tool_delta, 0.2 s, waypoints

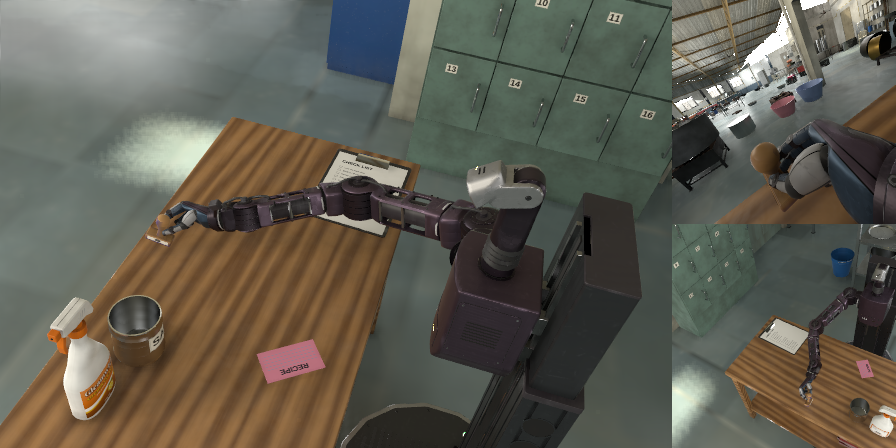R -286 1064 1097, -80 41 -45, -49 0 87, 9, tips 12 25 104, 21 47 106, 6 46 105, -8 34 48, -18 34 44. Camera 1901, 7 68 73, 99 -11 0

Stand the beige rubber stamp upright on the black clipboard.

R524500489500500500491t503518494i498491496m499492496r499501499l500500500
